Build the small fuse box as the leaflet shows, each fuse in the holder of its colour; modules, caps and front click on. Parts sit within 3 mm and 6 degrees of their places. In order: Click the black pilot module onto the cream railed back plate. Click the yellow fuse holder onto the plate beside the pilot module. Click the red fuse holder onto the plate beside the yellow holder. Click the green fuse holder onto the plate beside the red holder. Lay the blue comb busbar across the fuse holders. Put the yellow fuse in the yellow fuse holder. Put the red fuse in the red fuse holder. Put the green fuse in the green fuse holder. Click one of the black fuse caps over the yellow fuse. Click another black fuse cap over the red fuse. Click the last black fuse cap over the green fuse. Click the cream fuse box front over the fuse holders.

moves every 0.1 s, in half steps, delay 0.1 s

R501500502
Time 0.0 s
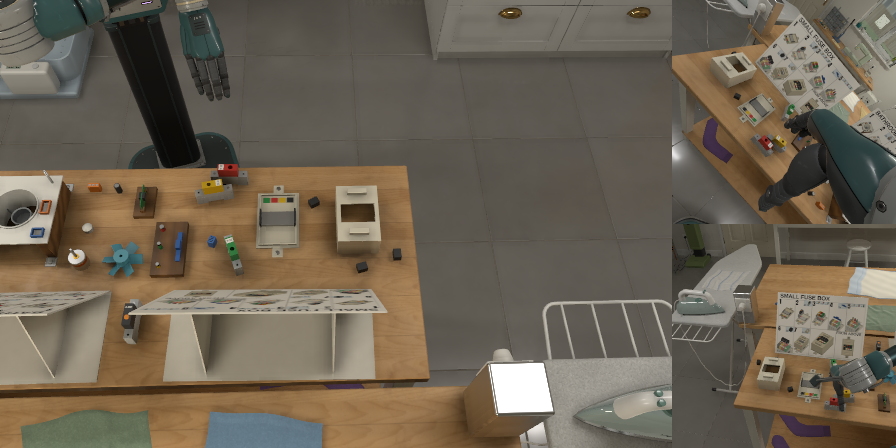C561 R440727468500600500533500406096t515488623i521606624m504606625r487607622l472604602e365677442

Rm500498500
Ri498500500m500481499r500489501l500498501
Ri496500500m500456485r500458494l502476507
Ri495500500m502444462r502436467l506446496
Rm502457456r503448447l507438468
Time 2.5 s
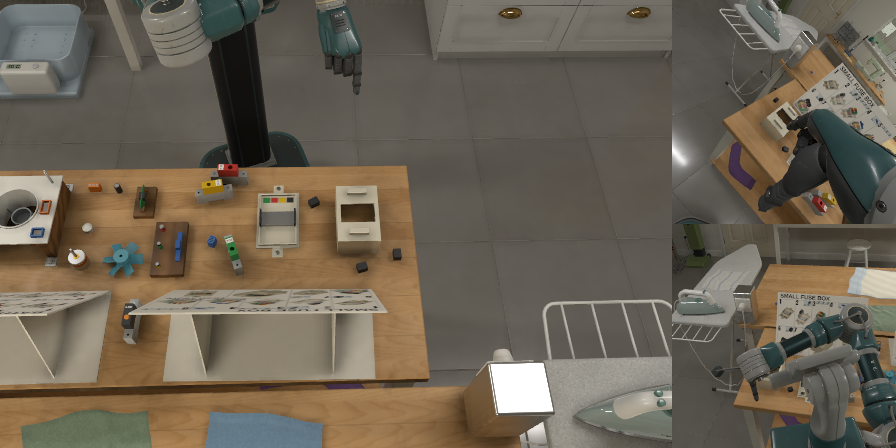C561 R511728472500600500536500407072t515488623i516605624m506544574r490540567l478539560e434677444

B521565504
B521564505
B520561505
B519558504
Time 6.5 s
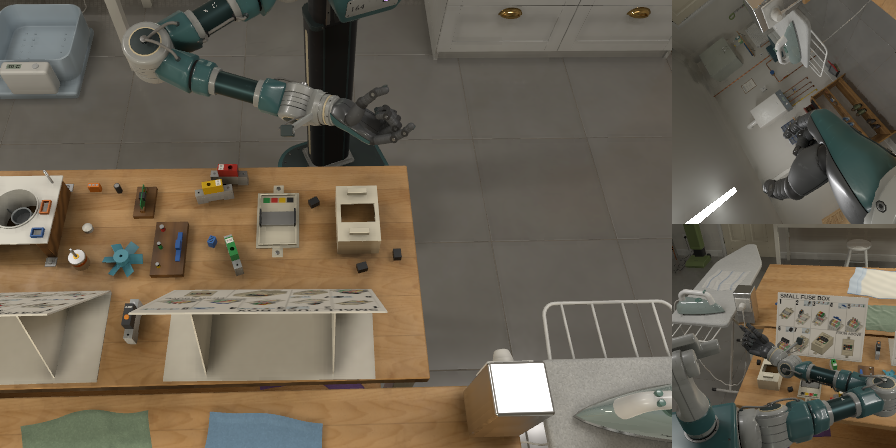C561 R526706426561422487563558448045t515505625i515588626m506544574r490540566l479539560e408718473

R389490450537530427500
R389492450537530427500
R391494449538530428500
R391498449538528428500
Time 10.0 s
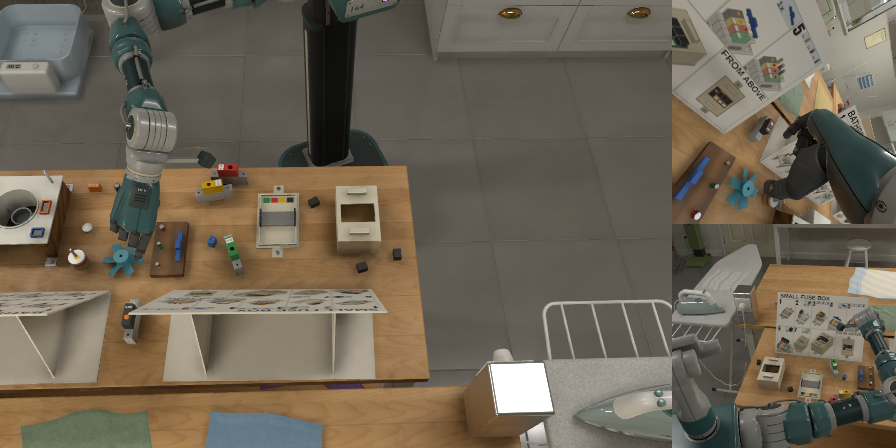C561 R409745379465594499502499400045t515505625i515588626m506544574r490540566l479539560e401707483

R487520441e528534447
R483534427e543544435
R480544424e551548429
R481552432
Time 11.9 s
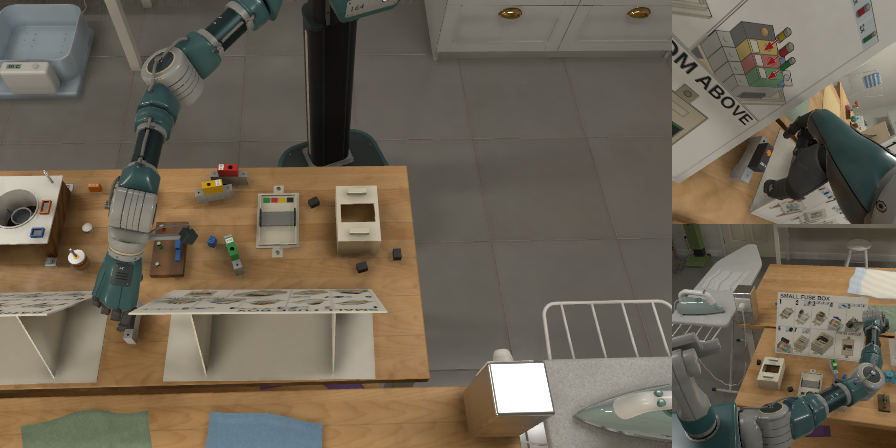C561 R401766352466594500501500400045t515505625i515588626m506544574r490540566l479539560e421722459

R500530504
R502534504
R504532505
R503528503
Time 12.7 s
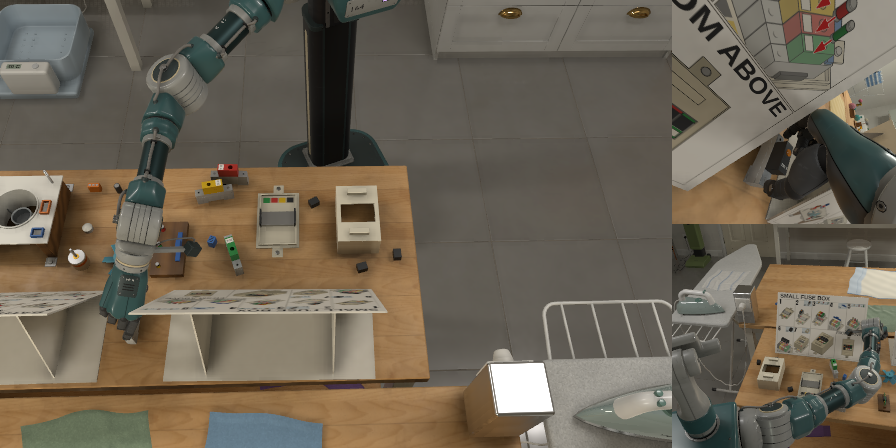C561 R401777352465594499500499400045t515505625i515588626m506544574r490540566l479539560e422726459

hold
hold
hold
R502496506
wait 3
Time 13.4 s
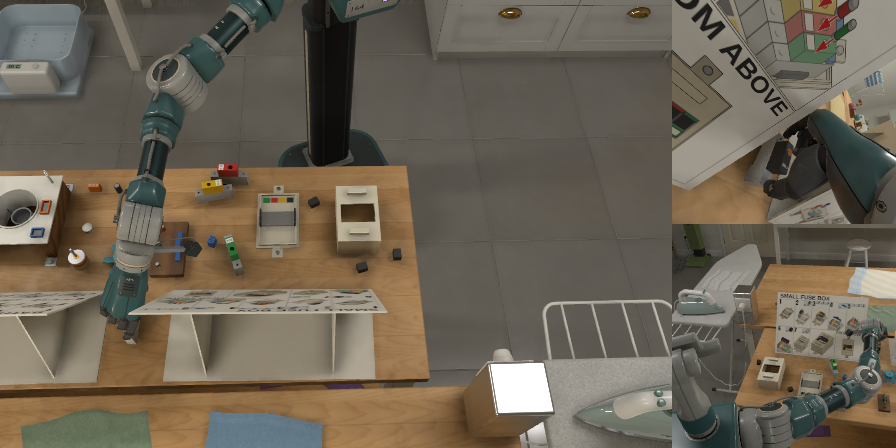C561 R401777352465594499500499400045t515505625i515588626m506544574r490540566l479539560e422726459

Rt500504500i500496500
Rt500510500i500490500
Rt500511500i500490500
Rt500510500i500489500
Rt500509500i500495500
Rt500508500i500494500
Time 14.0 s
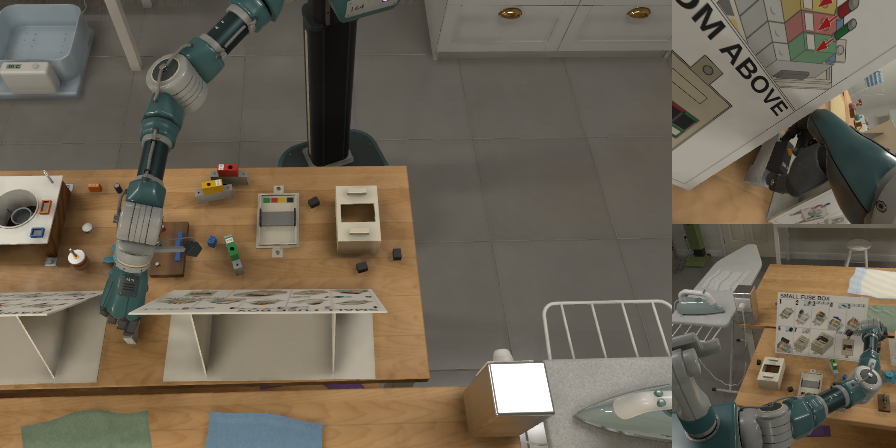C561 R401777352465594499500499400028t515517625i516576626m506544574r490540566l479539560e422726459

Rt500499499i500497499
Rt500503499i500490498m500500499r500500499l500500499
Rt501509498i501485497m500500497r500500497l500500497
Rt501514498
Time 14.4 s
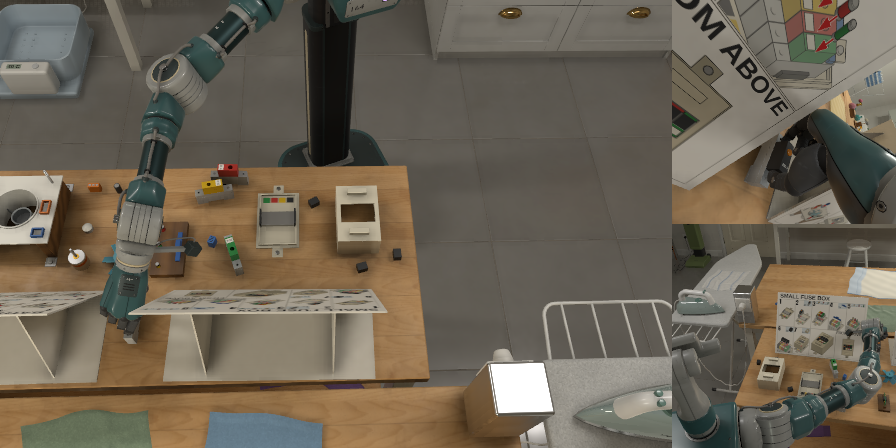C561 R401777352465594499500499400027t515517624i515573625m506544574r490540566l479539559e422726459

R502488504t501516497i501486497m500500497r500500497l501500497
R500476504m500500497r500500497l501501498
R500454506m500500497l501501498
R502428506m500500497r500500497l500500498
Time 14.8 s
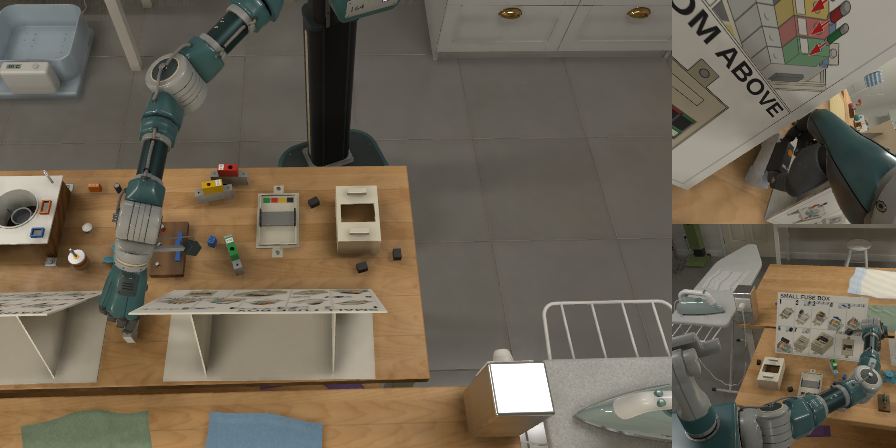C561 R401774352465594499500500400025t515518624i515572625m506544570r490540562l479540556e421725460

R502404504t501514498m500500497l500500498
R502384504m500500497r500501497l500500498
R514378514e496456495
R534384530t500515497m500500497r500501498l500501498e486464508
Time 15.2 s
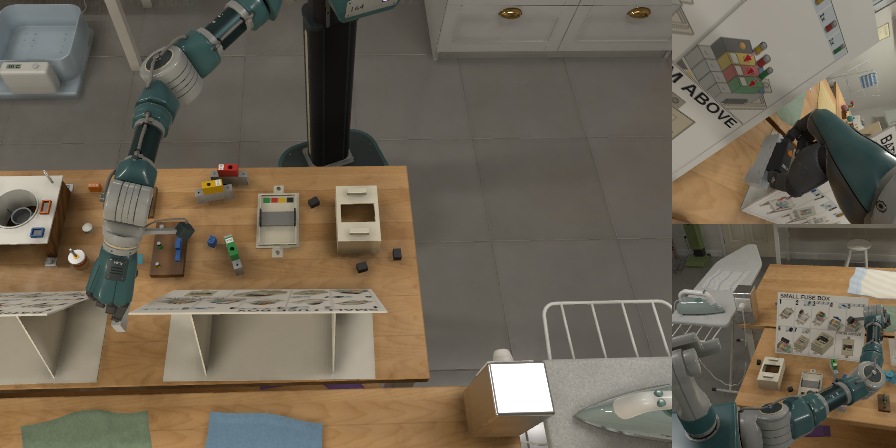C561 R401753352465594499500499400025t515517624i514572625m506544566r490541559l479540553e420717459

R555404549e476480521
R574426565500498500500m500501498r500501498e468484528
R588448574502498499500
R595466580
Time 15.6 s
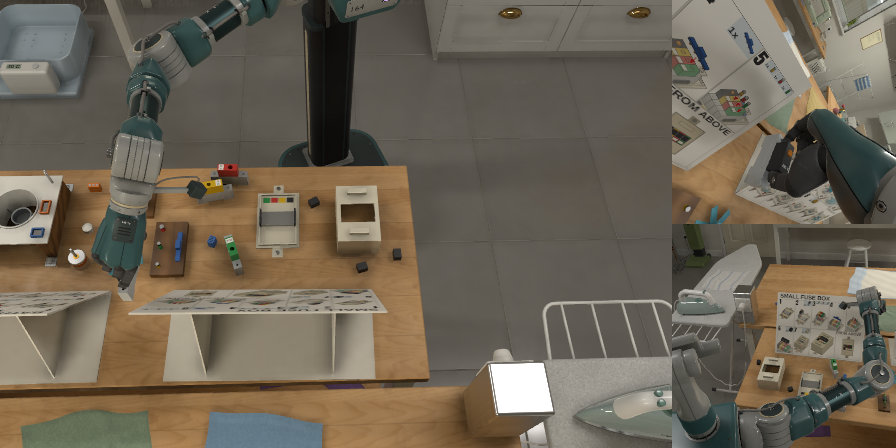C561 R414734363465594498501499400026t515518624i514572625m506544563r490542557l478541551e413713466

R600482582r499501499l500501499
R600492582
R600502582502498499500
R600510582
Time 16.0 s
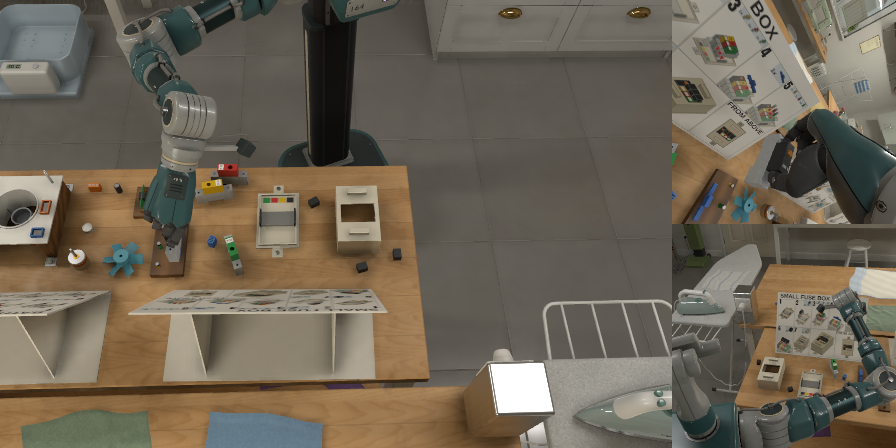C561 R432730378465594498501499400026t515518624i514572625m506545563r490542556l478542551e409712470

R600520580
R599530579
R596540577
R594552576502498499500
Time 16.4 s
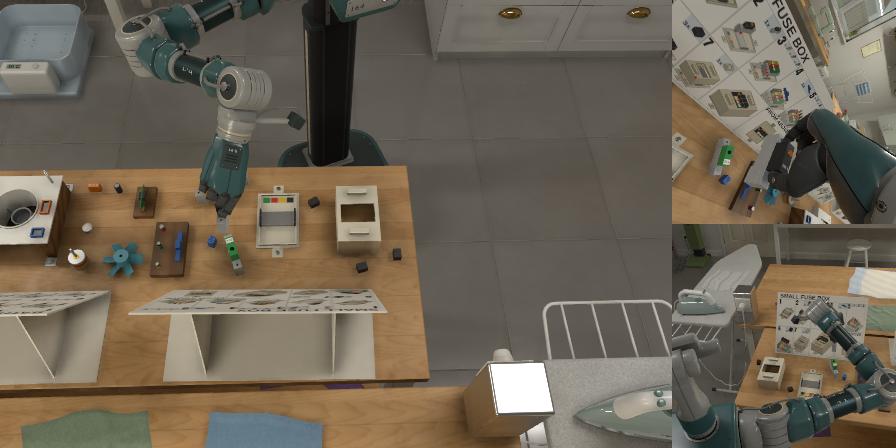C561 R455735397465594498502499400026t515518624i514572625m506545563r489542556l478542551e409713471

R589564570e513520484
R580578565e517526482
R565586553e516532485
R549592541e511534491
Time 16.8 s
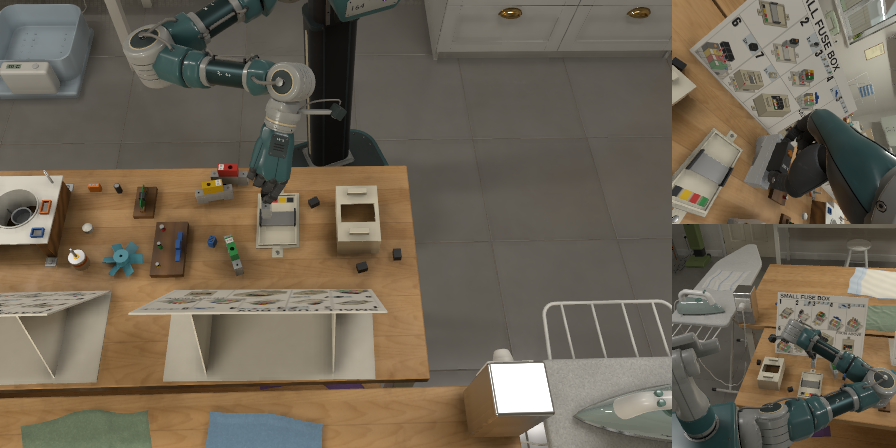C561 R471747410465594498503499400026t515518624i514572625m506545563r489542556l478542551e412717468

R532582526502498499500e509528496
R518568517e503522503
R510550509e500516504
R504532505e499504503
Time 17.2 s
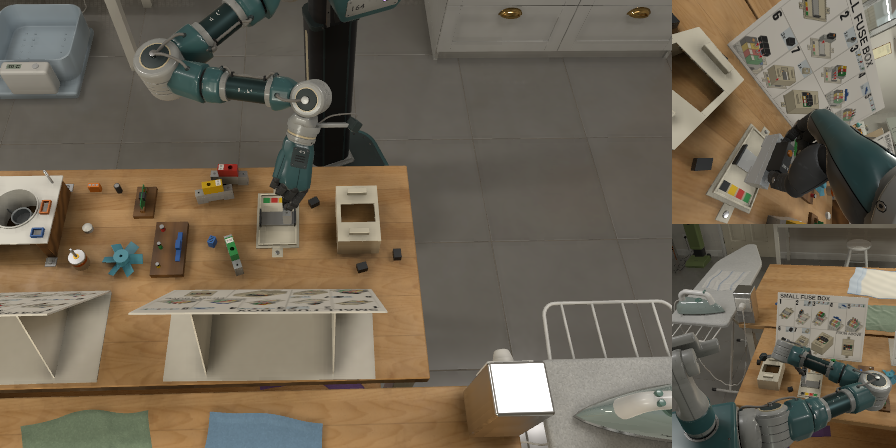C561 R478765416466594498504500400026t515518624i514572625m506545563r489542556l478542551e414724466

R502514504e497500503
R501504502
hold
hold
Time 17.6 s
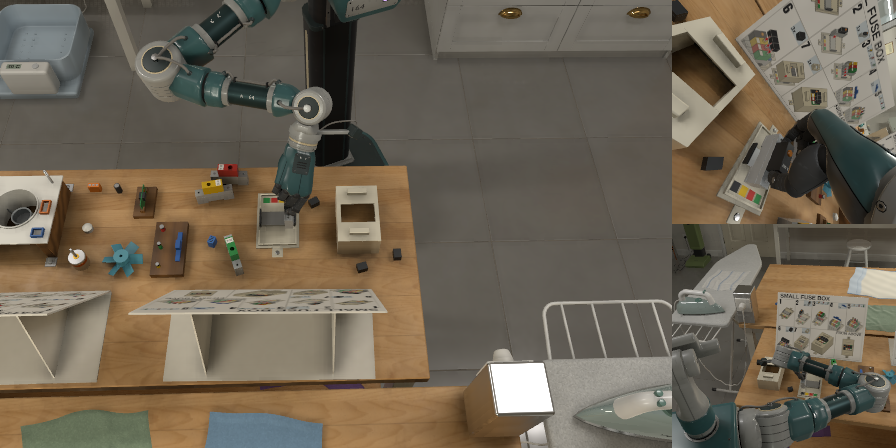C561 R478770416466594498504500400026t515518624i514572625m506545563r489542556l478542551e415725466

R502498504
R501500502
R502502499
R502504499
R503506501t499515497r500501500
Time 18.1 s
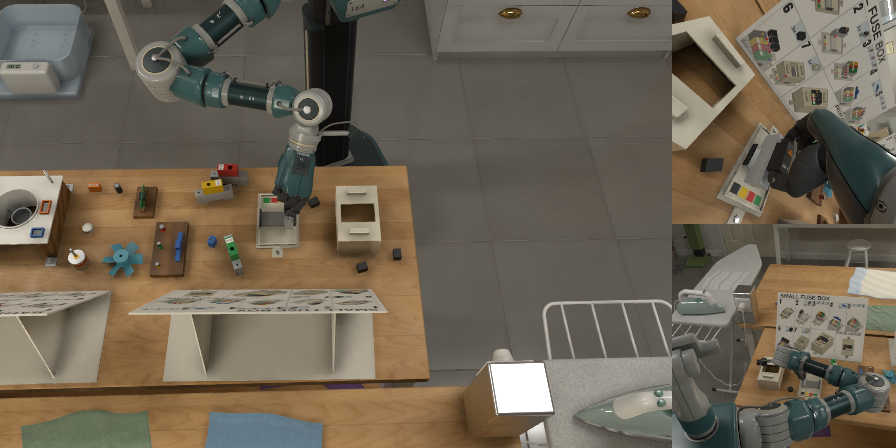C561 R478770416466594499504500400026t515518624i514572625m506545563r489542556l478542551e415725466

R503510503
R502516504
R501522502
R501524502
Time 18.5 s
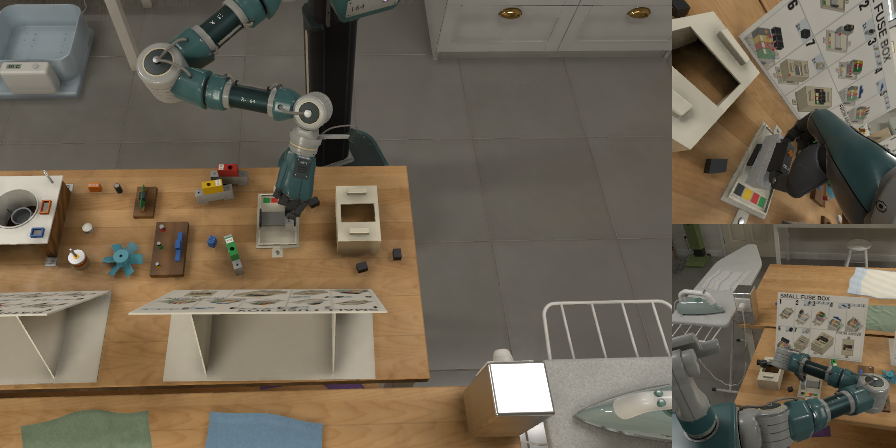C561 R479773416466594498504500400026t513518624i514572625m506545563r490543556l478542551e415726466

R502522504
R502520504
R502522504t503514498i503485497
R499524503
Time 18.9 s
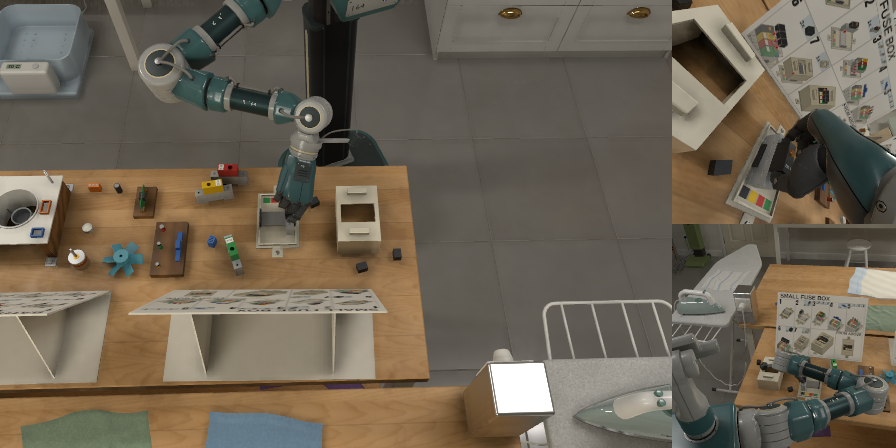C561 R479776415466594497504499400025t511518623i514573625m506545563r490543556l478542551e415727466

R499524503
hold
R500518504
R500510504
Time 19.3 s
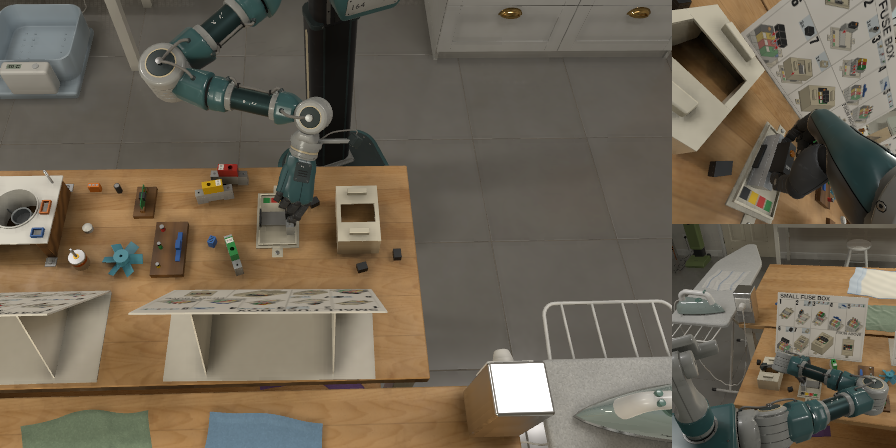C561 R479776415466594497504498400026t511517623i514572625m506545563r490543556l478542551e415727466

R500504504
R500498504
R502496504
hold
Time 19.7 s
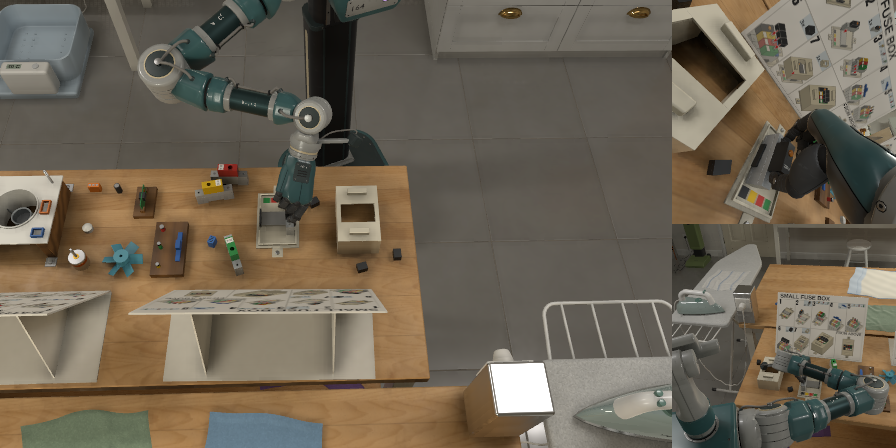C561 R478776415466594498504500400026t513517624i515572625m506545563r490543556l478542551e415727466

hold
R502500504t501511499i501489498
Rt500504500i500496500
R502500504t500499500i500501500
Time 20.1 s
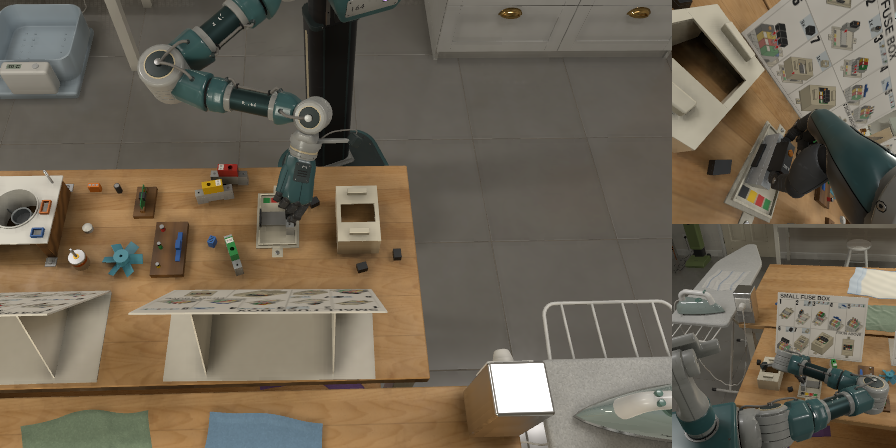C561 R479776415466594498504500400026t513517624i515573625m506545563r490543556l478542551e415727466

Rt500499500
Rt500498500i500501500
R502498504t500497500i500502500
R502480504t500494500i500507500m500500502r500499501l500499501
R499462503t501490500i500514500m500499506r500499502
R487456505499510498500m500498507r500498506l501498505
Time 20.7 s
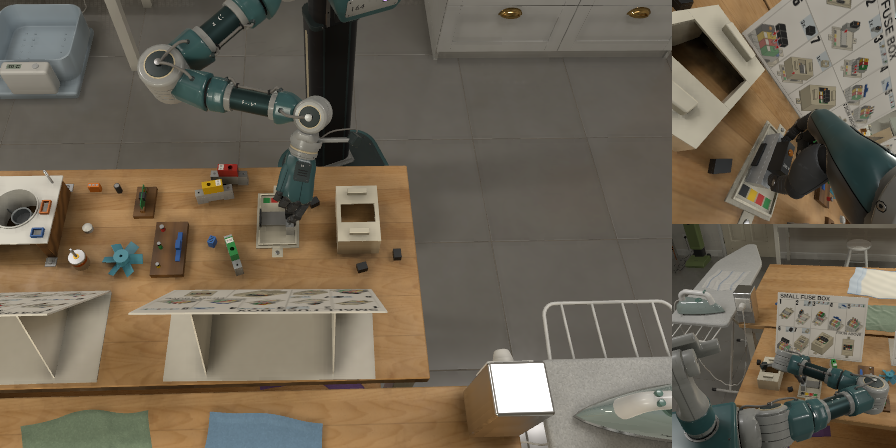C561 R479773416466594498504500400034t513512624i515578625m506544564r490543556l478542551e415726466

R474460511500522494500i500507500m500499507r500499504l501499504
R462468513499534492500t501498500m500500505r500499507l501499506
R454476514498542490500m500501504r500499505
R444482516497550488500l501499504
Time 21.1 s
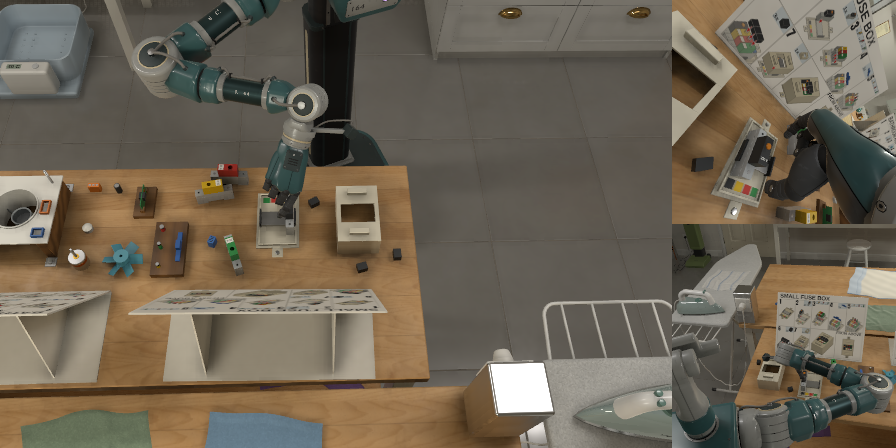C561 R472766417471596504486500401046t515505624i515588625m506543572r490541563l478540557e411722469

R436484522495556487500l500500502
R426488526492564486500r500500501l500500501
R421490528490570487500
R419494529490572487500
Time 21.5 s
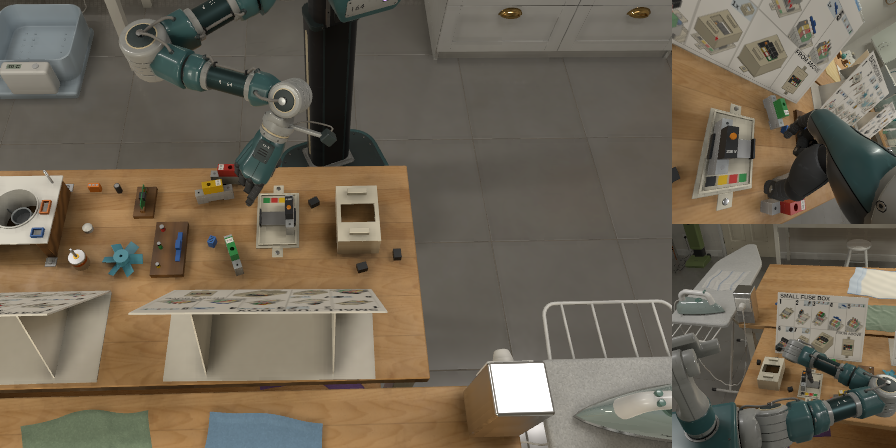C561 R460763421483598509450499413046t515505624i515588625m506544574r490540566l478539559e406716475

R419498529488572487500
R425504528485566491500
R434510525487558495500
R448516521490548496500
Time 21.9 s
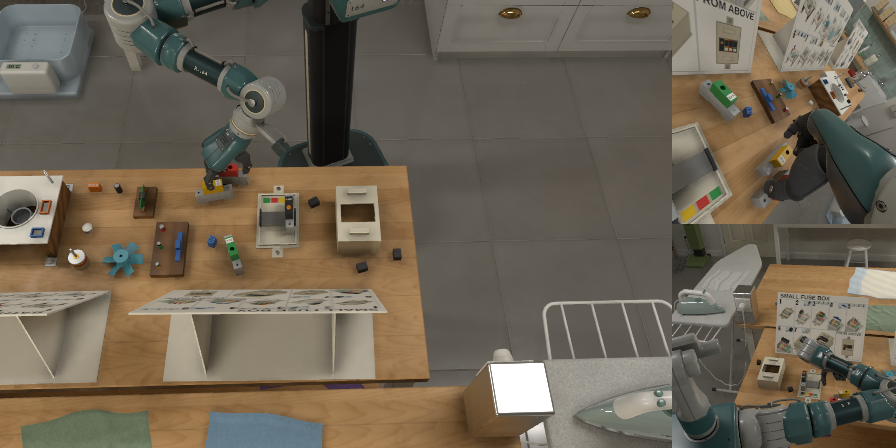C561 R441764427497600504411499454046t515505624i515588625m506544574r490540566l478539559e399704486

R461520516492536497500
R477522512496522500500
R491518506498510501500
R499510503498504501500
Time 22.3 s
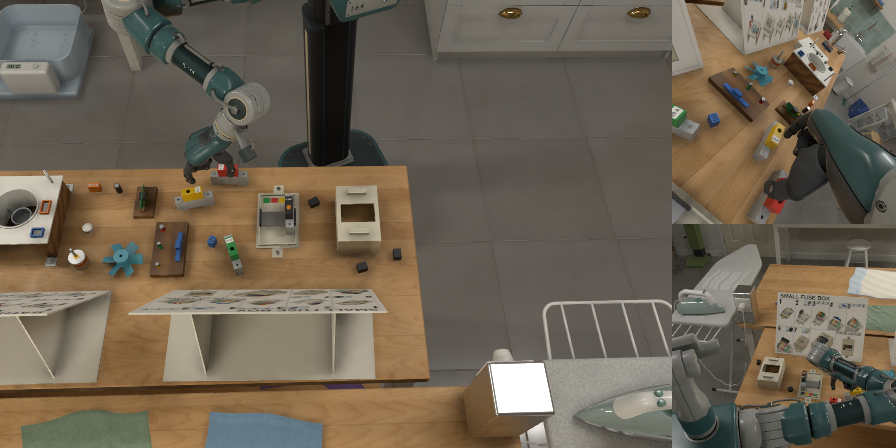C561 R434768429500600499403500476046t515505624i515588625m506544574r490540566l478539559e398701488

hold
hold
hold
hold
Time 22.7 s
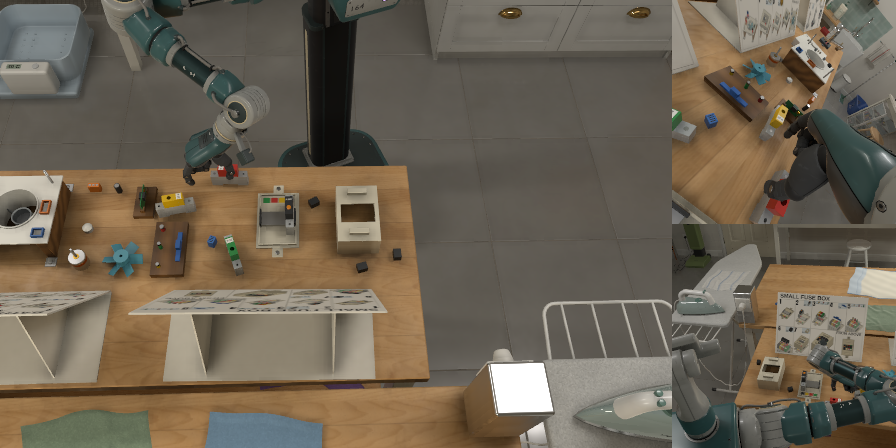C561 R434769429500600499403499477046t515505624i515588625m506544574r490540566l478539559e398701488

hold
R503500501
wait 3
R493488499
R483478494
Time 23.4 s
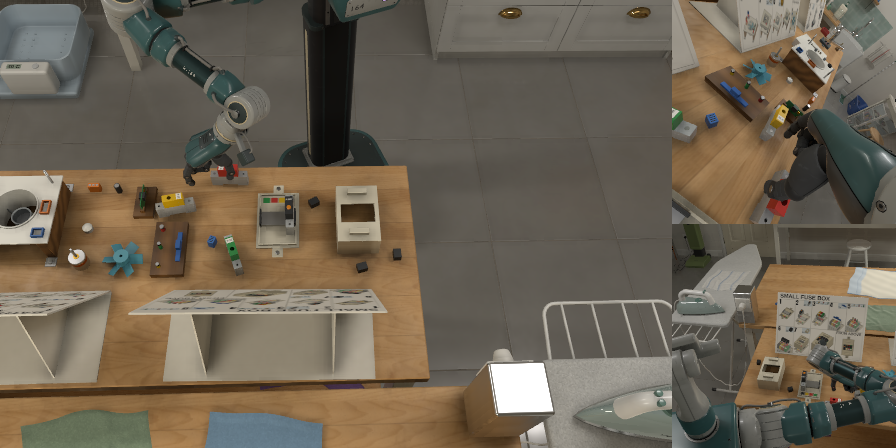C561 R434769429500600499403499477046t515505624i515588625m506544574r490540566l478539559e399702488

R462478485500500500500
R442484480e491478530
R432496476
R431504474
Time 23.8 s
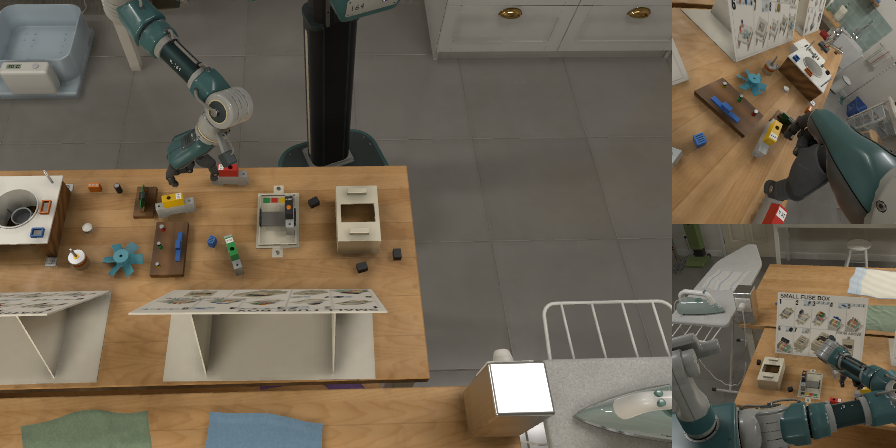C561 R422765424500600499403500477046t515505624i515588625m506544574r490540566l478539559e397697493

R444512480500500500500
R462516485
R480516493
R491514499
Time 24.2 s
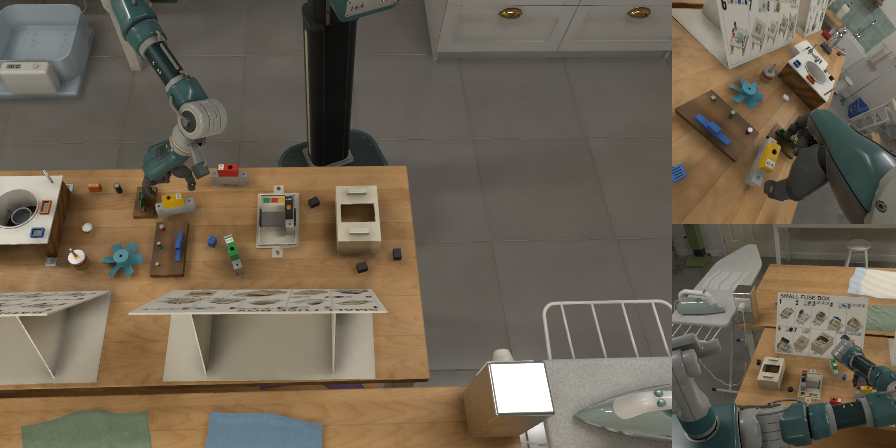C561 R413769420500600499403500477046t515505624i515588625m506544574r490540566l478539559e397696495

hold
hold
R503498501
hold
R503502501t500503500i500497500
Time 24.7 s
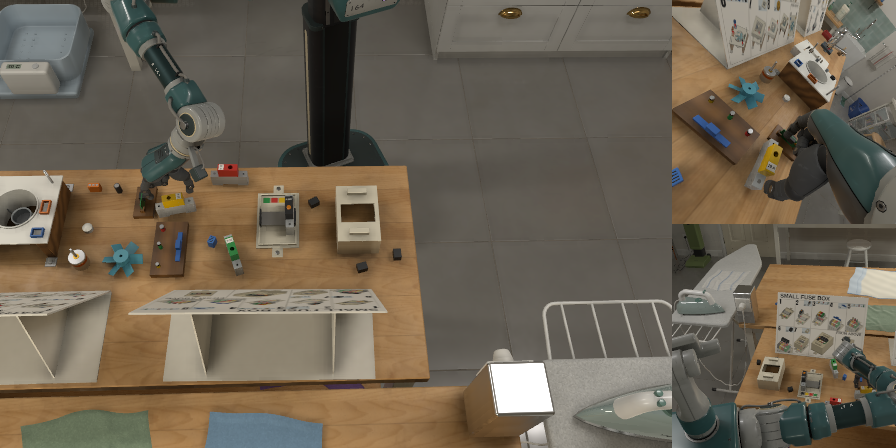C561 R412770420500600499403500477046t515505624i515588625m506544574r490540566l478539559e397696494

R503514501500498500500t500505500i500495500
R503526501t500505500i500495500
R503528501t500505500i500495500
R501522502t500505500i500495500
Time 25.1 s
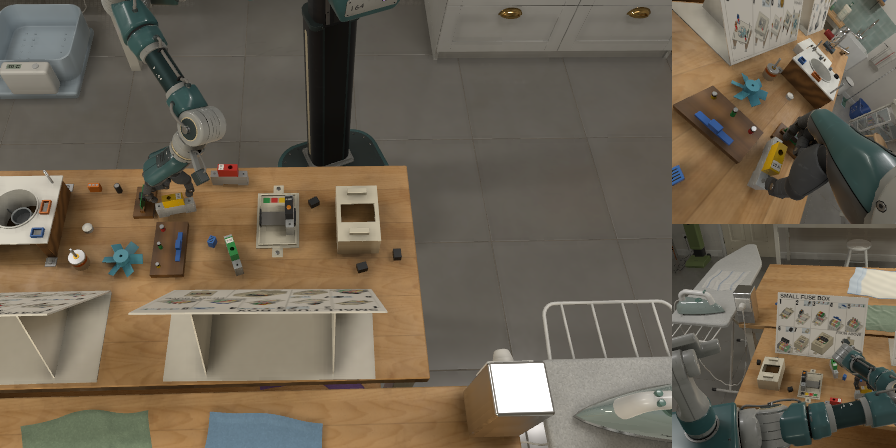C561 R412774420500600499403500476038t515510624i515583625m506544574r490540566l478539559e397697493

R501514502i500495500
R501508502t500504500i500495500
Rt500503500i500495500
Rt500504500i500495500
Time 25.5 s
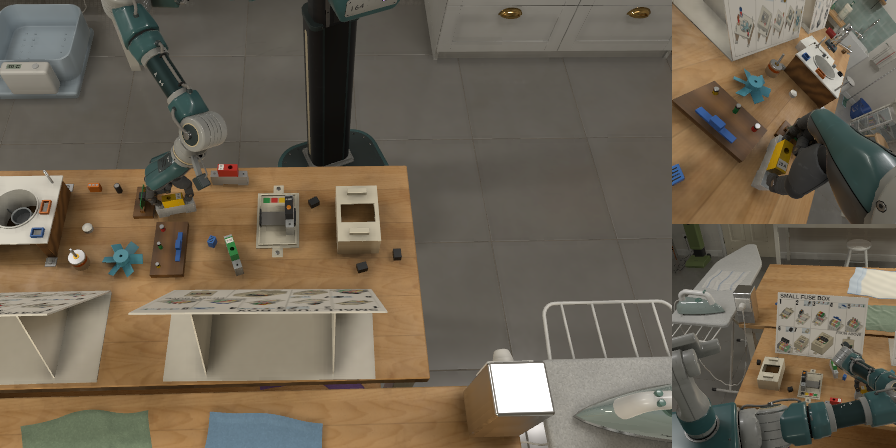C561 R412777420500600499403500476031t515515624i515577625m506544574r490540566l478539559e397698492

Rt500504500i500495500
Rt500504500i500495500
Rt500501500i500498500
Rt501507499i501493499m500500499r500500499l501500499
R504486500t501512498i501488497m500500497r500500497l501500497
R507470497t501514498i502486497
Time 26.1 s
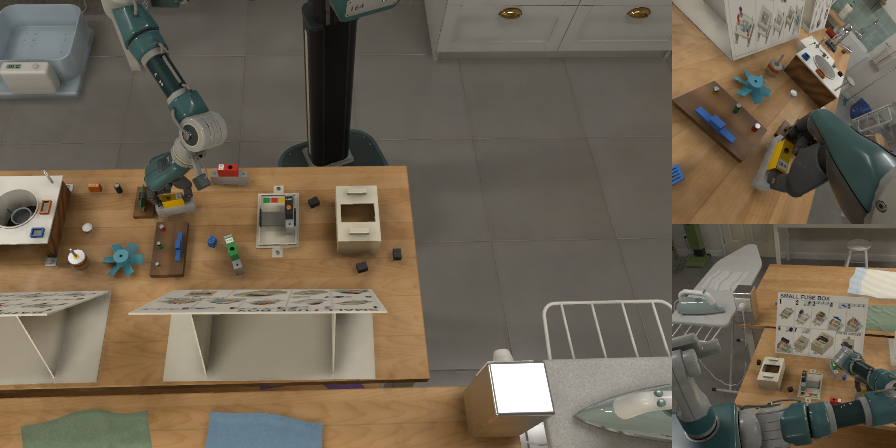C561 R412777420500600499403500476027t515517624i515574626m506544574r490540566l479539559e397698492

R516446491500498500500t501515498i502485497m500500497r500500497
R531430485500492500500m500500497r500500497l500500498
R559432487500470500500m500500497l500500498
R585448491500448500500m500500497r500500497l500501498
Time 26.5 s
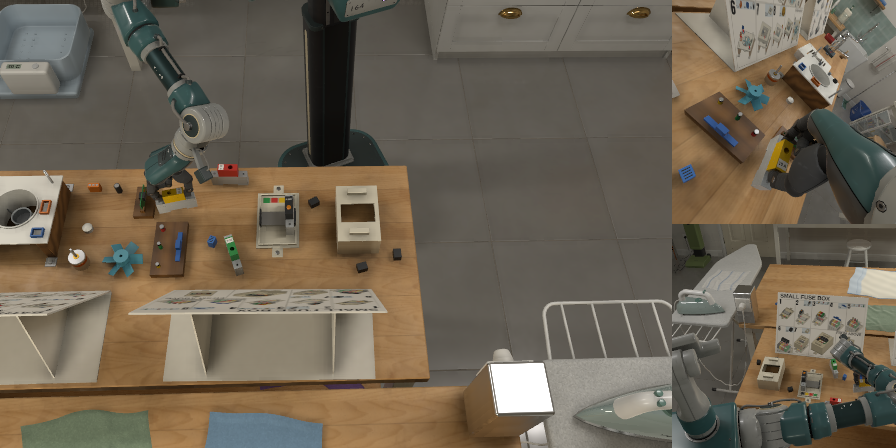C561 R416766417500600499404500474025t515518624i516573625m506544570r490540562l479539556e397698493

R600466496500434500500
R602480497500430500500m500500497r500501497l501501498
R601492498500428500500
R601500498500428500500m500500497r500501498l500501498
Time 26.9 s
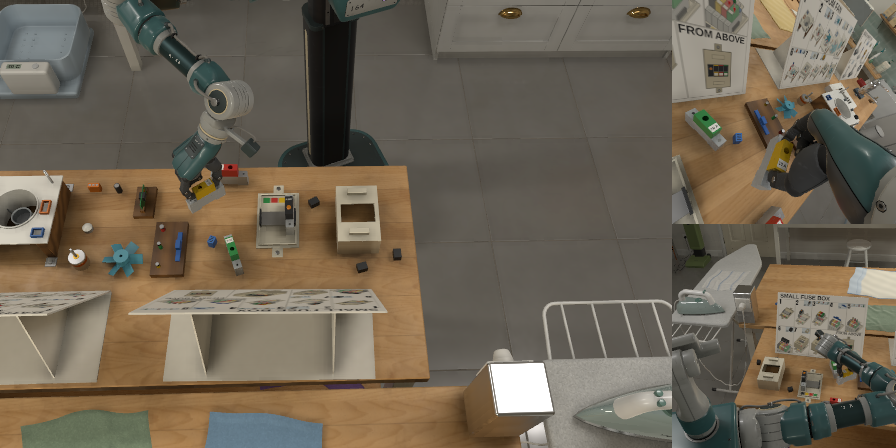C561 R438758416499600500429499430025t515518624i516573625m506544566r490541559l479541553e397699491

R601506500499428498500
R601512500499430498500
R594520498499436498500m500501498r500501499l500501499
R584528498499442498500
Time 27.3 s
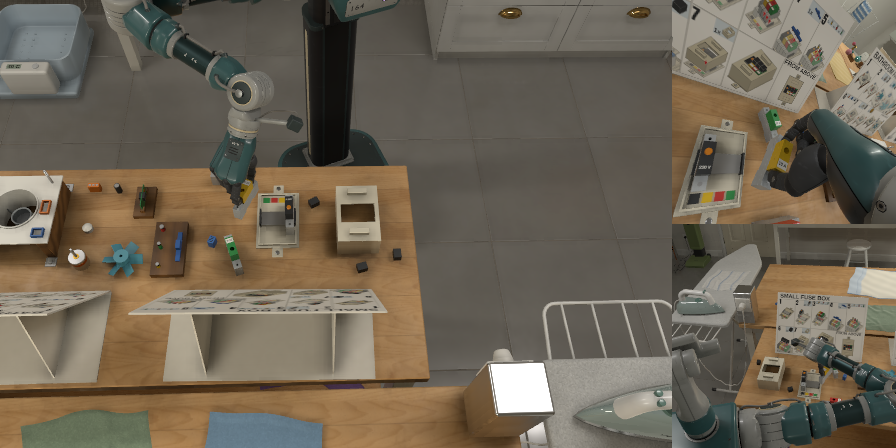C561 R460760415499600500474500403025t515518624i516573625m506544564r490541557l478541552e399703487

R563534500500454500500
R544536502500468500500r499501499
R525530503499484498500
R512520502499494498500
